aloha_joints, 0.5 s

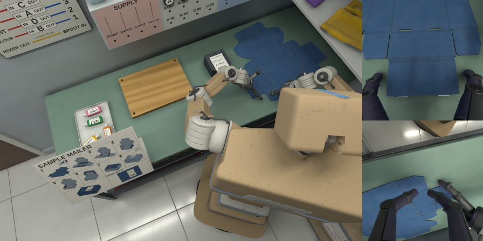R joints 65 5 -68 60 -69 -27 15, 478 -28 55, 19 30 -93, -43 88 20, 19, tips 0 -18 146, 0 18 147. L joints 45 15 -47 64 -49 -35 138, 526 97 5, 39 -39 -84, -70 -71 0, 126, tips 0 91 136, 0 -90 136. Torso joints 503. Base. Camera -218 246 1173, 35 14 -93, 27 -96 -4
[0.777, 0.261, -0.818, 1.122, -0.857, -0.605, 2.409, 1.00, 0.000, 0.091, 0.136, 0.000, -0.090, 0.136, 1.141, 0.085, -1.193, 1.051, -1.210, -0.472, 0.264, 0.15, 0.000, -0.018, 0.146, 0.000, 0.018, 0.147, 0.503, 0.000, 0.000, 0.000]

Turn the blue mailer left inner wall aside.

[0.779, 0.260, -0.817, 1.114, -0.856, -0.601, 2.405, 1.00, 0.000, 0.073, 0.146, 0.000, -0.076, 0.144, 1.142, 0.083, -1.194, 1.045, -1.209, -0.469, 0.261, 0.16, 0.000, -0.019, 0.146, 0.000, 0.018, 0.147, 0.502, 0.000, 0.000, 0.000]
